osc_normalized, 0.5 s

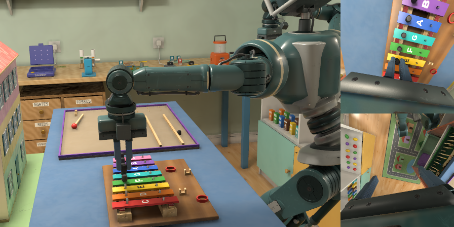R 339 -241 229, 0 0 -100, 0 100 0, 110. L 46 731 100, 1 0 -100, -52 -85 0, 13. Base. Camera -797 1328 505, 72 -64 -26, -67 -74 -2

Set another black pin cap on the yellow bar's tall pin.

[0.000, 0.000, 0.000, 0.000, 0.000, 0.000, -1.00, -0.063, 0.036, -0.057, 0.000, 0.000, 0.000, 1.00, 0.000, 0.000, 0.000]
